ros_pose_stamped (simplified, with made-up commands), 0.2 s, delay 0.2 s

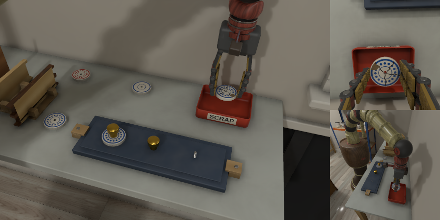R 845 -104 94, -1 0 -100, -56 83 1, 58. Camera 296 -459 585, 50 54 -68, 76 -65 3
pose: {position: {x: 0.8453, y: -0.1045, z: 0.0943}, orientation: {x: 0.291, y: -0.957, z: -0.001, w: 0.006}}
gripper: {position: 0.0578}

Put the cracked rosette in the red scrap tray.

pose: {position: {x: 0.8648, y: -0.0962, z: 0.0789}, orientation: {x: 0.296, y: -0.955, z: -0.001, w: 0.002}}
gripper: {position: 0.0522}
